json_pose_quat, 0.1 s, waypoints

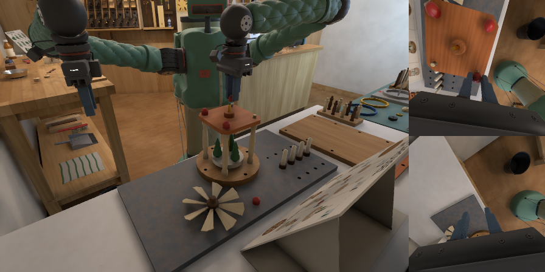R 816 -489 1070, 0 0 -100, -99 -10 0, 35. L 749 -89 1039, 0 0 -100, -93 -36 0, 20. Camera 1395 -320 1287, -85 18 -50, 22 98 -2
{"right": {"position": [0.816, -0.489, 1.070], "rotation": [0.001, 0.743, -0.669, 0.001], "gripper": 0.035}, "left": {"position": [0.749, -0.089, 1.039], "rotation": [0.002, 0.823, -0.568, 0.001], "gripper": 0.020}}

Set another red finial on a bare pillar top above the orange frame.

{"right": {"position": [0.817, -0.488, 1.069], "rotation": [0.002, 0.743, -0.669, 0.001]}, "left": {"position": [0.748, -0.089, 1.029], "rotation": [-0.001, 0.824, -0.567, -0.002], "gripper": 0.000}}
